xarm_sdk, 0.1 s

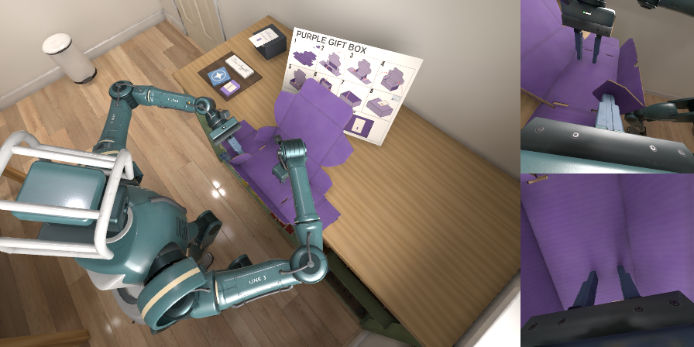R 504 -92 856, 0 13 -99, 100 0 0, 36. L 429 72 894, 0 -86 -51, -100 0 0, 0. Base. Camera 239 -406 1698, 21 41 -89, 77 -63 -11
right.set_servo_cartesian([503.6, -92.5, 855.9, 179.7, -7.6, 90.0])
right.set_gripper_position(277)
left.set_servo_cartesian([429.3, 72.3, 894.2, -179.7, -59.6, -90.4])
left.set_gripper_position(0)
base.move(0.0, 0.0, 0.0)

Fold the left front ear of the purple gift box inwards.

right.set_servo_cartesian([503.0, -93.9, 845.9, 180.0, -7.3, 90.1])
right.set_gripper_position(278)
left.set_servo_cartesian([453.0, 101.1, 905.1, -179.5, -54.6, -87.6])
left.set_gripper_position(1)
base.move(0.0, 0.1, 0.0)
